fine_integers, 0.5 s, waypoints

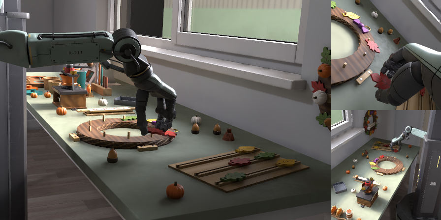R 225 334 80, 1 0 -100, 9 100 0, 41, tips 20 25 149, 31 86 150, 8 85 150, -13 51 67. Base. Camera 1035 -559 380, -64 74 -20, 75 66 5
22456,33444,8049,1357,31243,-36,4113,1963,2526,14887,3139,8606,15028,819,8492,14965,-1342,5077,6750,0,0,0

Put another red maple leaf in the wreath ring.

10085,29723,7855,-9297,29976,-77,2657,2131,4240,14578,3010,7571,14830,798,7776,14771,-1340,5081,6741,5,0,-1
